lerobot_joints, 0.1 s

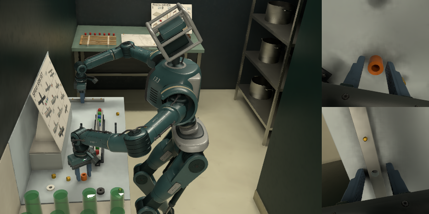R joints 86 58 -102 80 91 -75 22, 502 -394 16, -2 0 -100, 0 100 0, 40. L joints 92 58 -111 102 88 -72 -15, 446 297 18, -1 0 -100, 86 51 -1, 40. Torso joints 366. Base. Camera 311 1460 1043, -13 -86 -50, -99 12 6
{"right_j1.pos": 85.9, "right_j2.pos": 58.3, "right_j3.pos": -101.9, "right_j4.pos": 79.8, "right_j5.pos": 91.0, "right_j6.pos": -75.2, "right_j7.pos": 21.6, "right_grip.pos": 37, "left_j1.pos": 92.4, "left_j2.pos": 57.6, "left_j3.pos": -110.7, "left_j4.pos": 101.7, "left_j5.pos": 87.9, "left_j6.pos": -72.2, "left_j7.pos": -15.4, "left_grip.pos": 36, "t1.pos": 366.1, "forward.pos": 0.0, "left.pos": 0.0, "turn_left.pos": 0.0}

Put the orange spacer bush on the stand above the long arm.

{"right_j1.pos": 85.9, "right_j2.pos": 58.3, "right_j3.pos": -101.9, "right_j4.pos": 79.8, "right_j5.pos": 91.0, "right_j6.pos": -75.2, "right_j7.pos": 21.6, "right_grip.pos": 37, "left_j1.pos": 92.4, "left_j2.pos": 57.6, "left_j3.pos": -110.7, "left_j4.pos": 101.7, "left_j5.pos": 87.9, "left_j6.pos": -72.2, "left_j7.pos": -15.4, "left_grip.pos": 0, "t1.pos": 366.1, "forward.pos": -0.2, "left.pos": 0.0, "turn_left.pos": 0.0}
